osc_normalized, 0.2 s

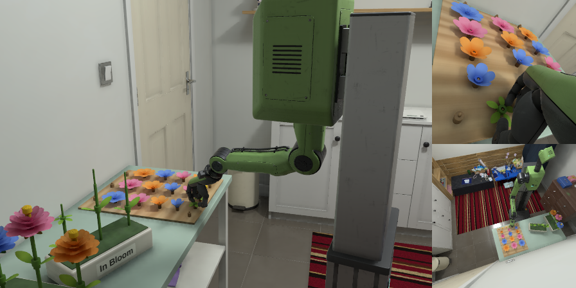R 482 -274 18, 3 7 -100, 92 -40 0, 12, tips 17 28 106, 17 66 108, 6 43 73, -10 40 65. Base. Camera -159 801 643, 44 -84 -30, -89 -46 -1

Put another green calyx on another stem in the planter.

[0.000, 0.000, 0.000, 0.000, 0.000, 0.000, 0.83, 0.004, 0.008, 0.002, 0.006, -0.003, 0.002, 0.000, 0.000, -0.008, 0.000, 0.000, 0.000, 0.000, 0.000, 0.000]
